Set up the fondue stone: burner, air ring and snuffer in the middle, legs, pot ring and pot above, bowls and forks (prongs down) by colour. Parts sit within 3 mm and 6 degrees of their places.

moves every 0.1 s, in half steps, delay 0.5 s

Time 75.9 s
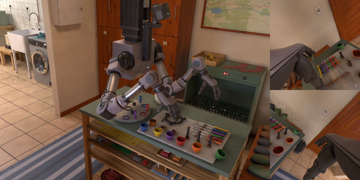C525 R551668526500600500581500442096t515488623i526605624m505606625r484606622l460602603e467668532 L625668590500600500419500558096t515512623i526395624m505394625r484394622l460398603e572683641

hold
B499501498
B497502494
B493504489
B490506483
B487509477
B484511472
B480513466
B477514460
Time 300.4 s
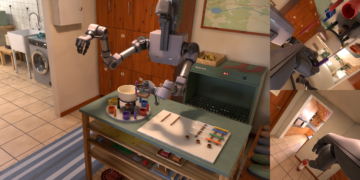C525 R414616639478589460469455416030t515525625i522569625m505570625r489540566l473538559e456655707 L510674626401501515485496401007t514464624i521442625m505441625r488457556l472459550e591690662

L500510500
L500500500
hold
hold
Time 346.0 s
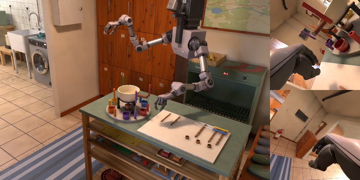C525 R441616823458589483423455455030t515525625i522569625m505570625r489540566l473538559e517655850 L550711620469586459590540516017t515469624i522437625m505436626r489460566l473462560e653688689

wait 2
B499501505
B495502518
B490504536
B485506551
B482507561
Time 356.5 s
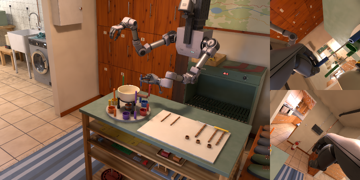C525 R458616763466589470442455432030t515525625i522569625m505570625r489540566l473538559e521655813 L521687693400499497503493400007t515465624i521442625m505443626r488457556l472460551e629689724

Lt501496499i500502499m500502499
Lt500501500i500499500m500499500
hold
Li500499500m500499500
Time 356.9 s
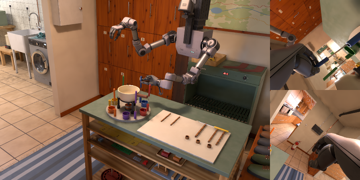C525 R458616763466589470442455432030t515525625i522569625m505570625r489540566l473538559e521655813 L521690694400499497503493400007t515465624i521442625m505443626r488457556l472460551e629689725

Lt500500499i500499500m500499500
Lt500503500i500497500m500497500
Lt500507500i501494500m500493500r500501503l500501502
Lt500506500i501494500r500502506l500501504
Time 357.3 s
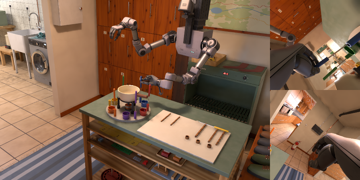C525 R458616763466589470442455432030t515525625i522569625m505570625r489540566l473538559e521655813 L521690694400499497504493400010t515467625i521441625m505441626r488457556l472460551e629690725

Lt500503500r500502506l500501504
Lr500501506l500501505
Ll500501504
L501498502r500500503l500501504
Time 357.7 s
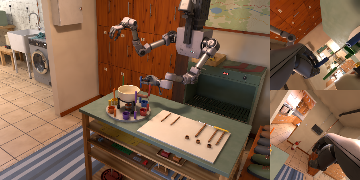C525 R458616763466589470442455432030t515525625i522569625m505570625r489540566l473538559e521655813 L521690694400499497504493400014t515468624i522439625m505439626r488458556l472460551e629690725

L518496502
L540490503499500498500
L553478497502498499500
L552462488506494498500t500498500m500502499
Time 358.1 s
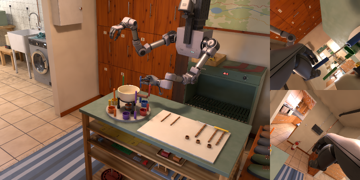C525 R458616763466589470442455432030t515525625i522569625m505570625r489540566l473538559e521655813 L521690694400499497504493400024t515473624i522434625m505434626r489460564l473462557e629690725

L565476467518484498500t500499500i500501500m500501499
L579504449530472495500t501495499m500503499l500500499
L593524437538466492500t500499500i500499500m500501500l500501500
L592528433539462494500t500499500i500502500m500501500l500500501
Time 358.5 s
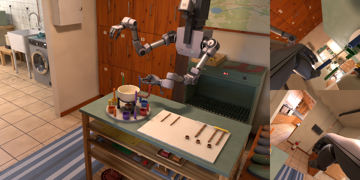C525 R458616763466589470442455432030t515525625i522569625m505570625r489540566l473538559e521655813 L526688695400500496504492400024t515473624i522434625m505434626r489460566l473462560e634694727

L593528430540460495500t500495499m500501500l500500499
L594528429542460494500t500501500i500499500m500500501l500499500
L594528429541460493500t500501500i500499500m500499500
L594526429541460493500t501496499i500503499m500502499r500500499l500500499
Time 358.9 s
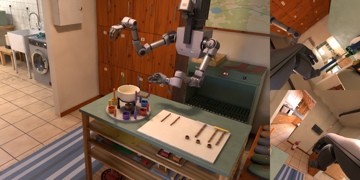C525 R458616763466589470442455432030t515525625i522569625m505570625r489540566l473538559e521655813 L542686686402506481519508402020t515470624i522434625m505436625r489460566l473462559e652701725

L593526427541460493500t501489497i499506499m500505498r500500497l500500497
L592526425539462494500t501487497i499507499m500506498
L592526425539460494500t499505502i500498501m500498501r500500502l500500502
L594528424539460491500t499510503i500497501r500500503
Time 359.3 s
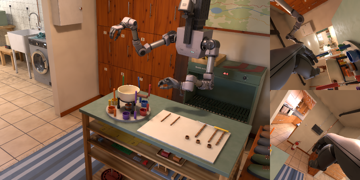C525 R458616763466589470442455432030t515525625i522569625m505570625r489540566l473538559e521655813 L563692670412520458547534418018t515469624i522435625m505436625r489460566l473462559e677703723

L592526425539460491500
L591526424538460492500
L593528423538458492500
L595528422539458491500
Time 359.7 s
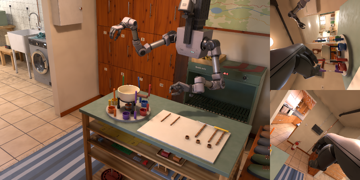C525 R458616763466589470442455432030t515525625i522569625m505570625r489540566l473538559e521655813 L584698654427540444568552449003t516459621i522441624m505441623r489460563l473462557e698699720

L592528421539460491500
L595528419539458491500
L595528419539458491500
L593528420539460491500
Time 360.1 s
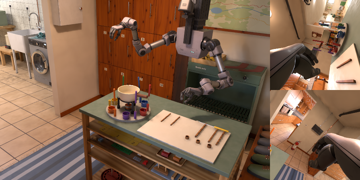C525 R458616763466589470442455432030t515525625i522569625m505570625r489540566l473538559e521655813 L604705638447562442581557487017t515469625i522437625m505437625r489460566l473462560e710692716

L596528416539460491500
L594528417539460491500
L592528421538460489500
L590526422537462490500
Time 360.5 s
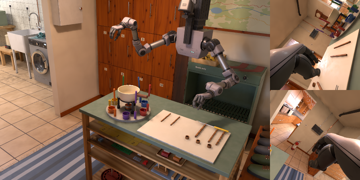C525 R458616763466589470442455432030t515525625i522569625m505570625r489540566l473538559e521655813 L625711622467581451582550528018t515470625i522437625m505437625r489460566l473462560e717684709

L570528440529470493500
L547532462520480494500
L524530482511490495500
L507516493
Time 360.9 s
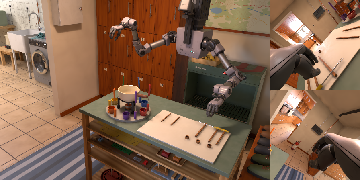C525 R458616763466589470442455432030t515525625i522569625m505570625r489540566l473538559e521655813 L646717605484594471571532563018t515470625i522437625m505437625r489460566l473462560e716676700

L502506499
hold
hold
hold
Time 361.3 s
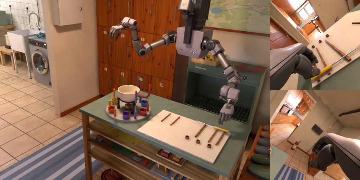C525 R458616763466589470442455432030t515525625i522569625m505570625r489540566l473538559e521655813 L660724595491599488558515580018t515470625i522437625m505437625r489460566l473462560e708676695

L497518499
L496536498501500502500
L496540498
L501532497t500497500i500501500m500501500
L502520499t500494500i500504500m500505500
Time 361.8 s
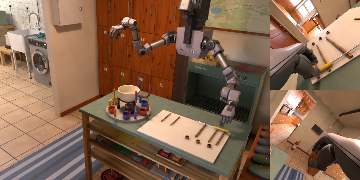C525 R458616763466589470442455432030t515525625i522569625m505570625r489540566l473538559e521655813 L660725594492599488557514581018t515470625i522437625m505437625r489460566l473462560e708676695

L500510500t500494500
Lt500494500i500504500m500505500
L500500500t500499500i500505500m500500499
Lt501493497i500502499m500503498r500500499l500500499
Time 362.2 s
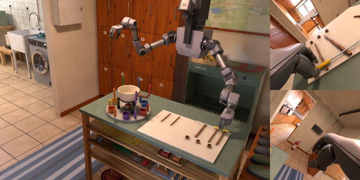C525 R458616763466589470442455432030t515525625i522569625m505570625r489540566l473538559e521655813 L660731594491599489557514581018t515470625i522437625m505437625r489460566l473462560e703679695

Lt502486495i500505498m500506497r500500497l500500497
Lt502481493i499507497m500508497
Lr500500497l500500497
L500496500i499508497r500500497l500500498
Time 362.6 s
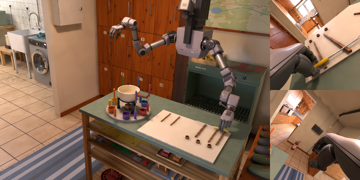C525 R458616763466589470442455432030t515525625i522569625m505570625r489540566l473538559e521655813 L660733594492599489557514581010t515465625i522441626m505441626r489460566l473462560e703679695

L498476501499500498500t502484494l500500498
L494450502498500497500r500500497l500500498
L478428510493498486500
L457414518488496470500r500499497l500499498
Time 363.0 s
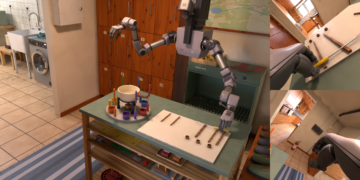C525 R458616763466589470442455432030t515525625i522569625m505570625r489540566l473538559e521655813 L660734594492599489557514581007t515463624i522441625m505441625r489460563l473462557e703679695

L439402528482494462500
L432392528479492457500
L430392529478492452500r500499498l500499498
L427388531477492450500
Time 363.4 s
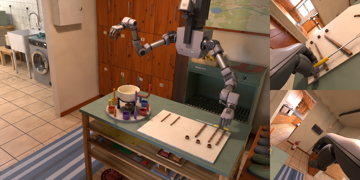C525 R458616763466589470442455432030t515525625i522569625m505570625r489540566l473538559e521655813 L659726594494599487558514581007t515463624i522441625m505441625r489460560l473462554e706678695

L429390530477492450500
L431392530480492451500
L430394531480492451500
L427392531479492449500
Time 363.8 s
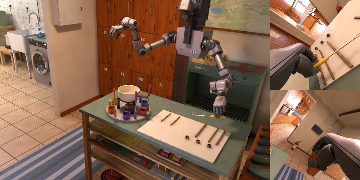C525 R458616763466589470442455432030t515525625i522569625m505570625r489540566l473538559e521655813 L648704599524594474557508582007t515463624i522441625m505441625r488459557l473461553e689685696

L427392531479492449500
L429392530479492449500
L430392529478492448500
L429394527478492448500
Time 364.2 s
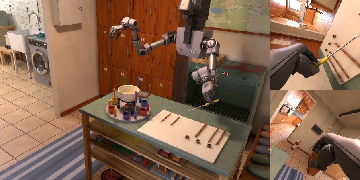C525 R458616763466589470442455432030t515525625i522569625m505570625r489540566l473538559e521655812 L634680605556574463553503585007t515463624i522441625m505441625r488458556l472460551e655686699

L435404525479494454500
L443414523483496459500
L458434516486496468500
L471454510490496478500
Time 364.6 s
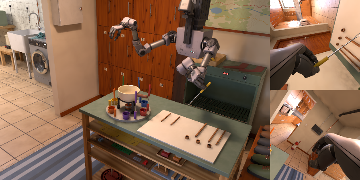C525 R458616763466589470442455432030t515525625i522569625m505570625r489540566l473538559e521655813 L620655612580542458547498588007t515463624i522441625m505441625r488458556l472460551e630677704

L486478504495498489500
hold
hold
hold
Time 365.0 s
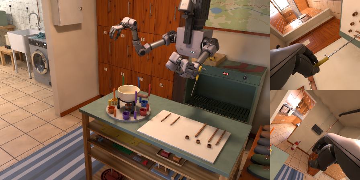C525 R458616763466589470442455432030t515525625i522569625m505570625r489540566l473538559e521655813 L608634617591508458542496591007t515463624i522441625m505441625r488458556l472460551e620668706

hold
hold
L502502499
hold
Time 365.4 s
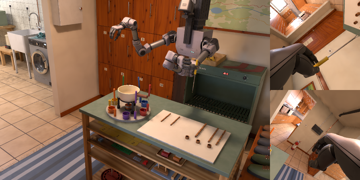C525 R458616763466589470442455432030t515525625i522569625m505570625r489540566l473538559e521655813 L605629618591500460540496591007t515463624i522441625m505441625r488458556l472460551e618667706

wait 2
B502498499
B506493495
B512485489
B518477484
B524468479
Lt501485495i499509497r500499500l500499500 B529462475
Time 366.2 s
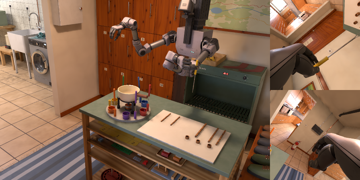C525 R458616763466589470442455432030t515525625i522569625m505570625r489540566l473538559e521655813 L605630618591500460540496591007t515463624i522441625m505441625r488458556l472460551e618667706

B533457472
B536453469
B539449466
B540446464
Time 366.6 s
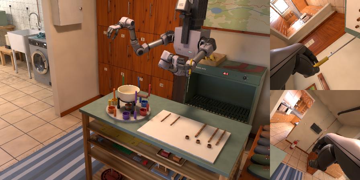C525 R447616771465589471440454434030t515525625i522569625m505570625r489540566l473538559e509655820 L589630621590500456544496590007t515463624i522441625m505441625r488458556l472460551e602667709

B540447465
B540447465
B539449466
B536452468
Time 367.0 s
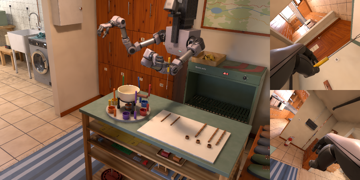C525 R421616793462589474434454440030t515525625i522569625m505570625r489540566l473538559e486655837 L549629630586500448552496586007t514464624i521441625m505441625r488457556l472459551e568667718

B534455470
B529462475
B525468479
B520475483
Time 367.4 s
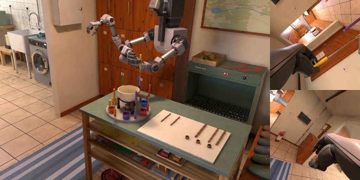C525 R392616822459589478428454447030t515525625i522569625m505570625r489540566l473538559e463655859 L502629647580500439561496580007t514464624i521441625m505441625r488457556l472459551e531667732

B513483488
B507491494
hold
hold
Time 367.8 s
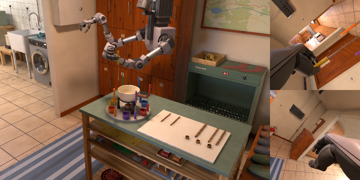C525 R372616847458589482424454454030t515525625i522569625m505570625r489540566l473538559e446655877 L466630664574500433567496574007t514464624i521441625m505441625r488457556l472459551e504667745

hold
hold
hold
L500520500
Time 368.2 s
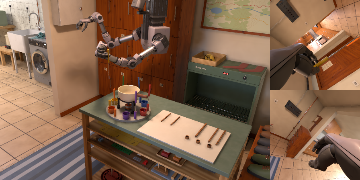C525 R365616857457589483423455456030t515525625i522569625m505570625r489540566l473538559e442655882 L454630670572500431569496572007t514464624i521441625m505441625r488457556l472459551e497667749

L502542499
L502566499
L502582499
L503600498
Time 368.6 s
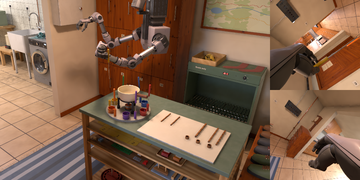C525 R365616857457589483423455456030t515525625i522569625m505570625r489540566l473538559e442655882 L454630670572500431569496572007t514464624i521441625m505441625r488457556l472459551e497667749

L505608497
L502604496
L501594497
L502572499
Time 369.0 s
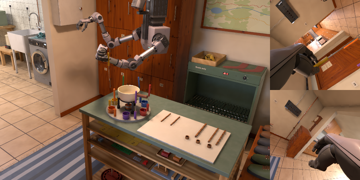C525 R365616857457589483423455456030t515525625i522569625m505570625r489540566l473538559e442655882 L454640670572500431569496572007t514464624i521441625m505441625r488457556l472459551e501673750

L502556499
L500532500
L500514500
hold
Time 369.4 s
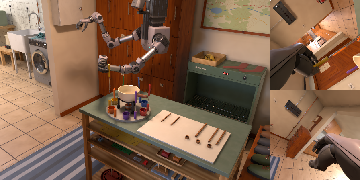C525 R365616857457589483423455456030t515525625i522569625m505570625r489540566l473538559e442655882 L455663669572500431569496572007t514464624i521441625m505441625r488457556l472459551e507680751

hold
hold
hold
hold
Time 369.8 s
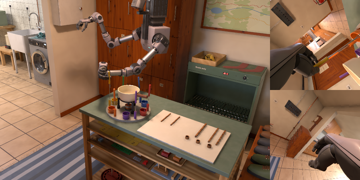C525 R365616857457589483423455456030t515525625i522569625m505570625r489540566l473538559e442655882 L455673669572500431569496572007t514464624i521441625m505441625r488457556l472459551e509682752

L500498500
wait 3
L501500497
L500502493
L499502491500498500500
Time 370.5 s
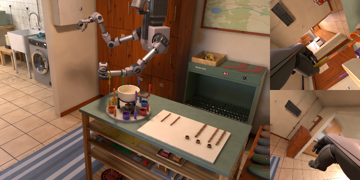C525 R365616857457589483423455456030t515525625i522569625m505570625r489540566l473538559e442655882 L455673669572500431569496572007t514464624i521441625m505441625r488457556l472459551e509682752

L498504494
L499504498t503484494i499509496
L501506502
L500510500
L500512500
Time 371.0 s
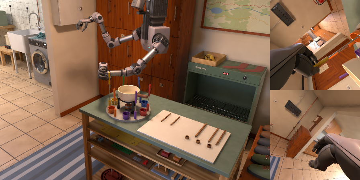C525 R365616857457589483423455456030t515525625i522569625m505570625r489540566l473538559e442655882 L455673668572500431569496572007t514464624i521441625m505441625r488457556l472459551e508682751

L500500500
hold
hold
hold
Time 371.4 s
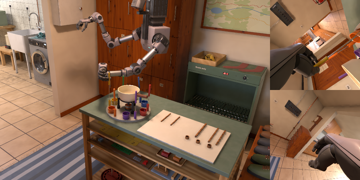C525 R365616857457589483423455456030t515525625i522569625m505570625r489540566l473538559e442655882 L455675668573500431569496573007t515464624i521441624m505441625r488457556l472459551e508682751

hold
hold
L500500500
L500496500
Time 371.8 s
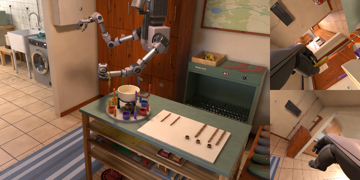C525 R365616857457589483423455456030t515525625i522569625m505570625r489540566l473538559e442655882 L455675668573500431569496573007t515464624i521441624m505442625r488457556l472459551e508682751

L500492500
L500490500
L500492500
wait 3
L503500501t501484495m500506498
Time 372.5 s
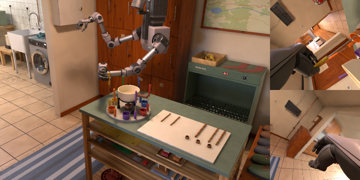C525 R365616857457589483423455456030t515525625i522569625m505570625r489540566l473538559e442655882 L455673668573500431569496573007t515464624i521441624m505442625r488457556l472459551e508681751

L506502498
L511504498
L508504497
L502504499
L500506500
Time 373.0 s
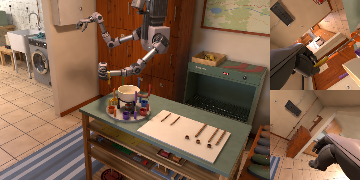C525 R365616857457589483423455456030t515525625i522569625m505570625r489540566l473538559e442655882 L455673668573500431569496573007t515464624i521441624m505441625r488457556l472459551e508682751

L500508500
L500512500
L500510500
L500500500
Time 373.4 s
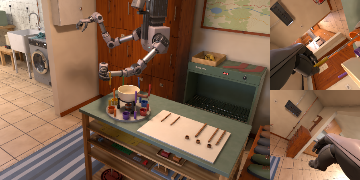C525 R365616857457589483423455456030t515525625i522569625m505570625r489540566l473538559e442655882 L457674667573500431569496572007t514464624i521441624m505441625r488457556l472459551e509683750

L501498502
hold
hold
hold
